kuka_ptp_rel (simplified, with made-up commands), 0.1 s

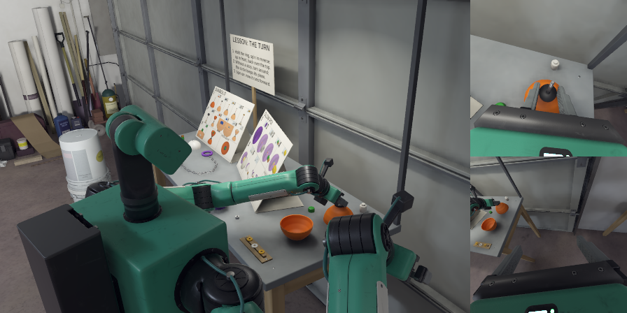R joints 93 121 -44 144 -70 75 29, 311 -427 354, 73 6 -68, 5 -100 -3, 110. L joints 64 13 -61 76 -154 69 45, 814 13 81, 73 -12 -68, -17 -98 -1, 35. Torso joints 600. Base. Camera -292 -696 871, 60 68 -42, 73 -68 -7

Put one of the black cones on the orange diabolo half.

L: PTP_REL {A1 -0.13, A2 0.04, A3 -0.05, A4 0.13, A5 -0.11, A6 -0.01, A7 0.12}
L: GRIP(55.8)
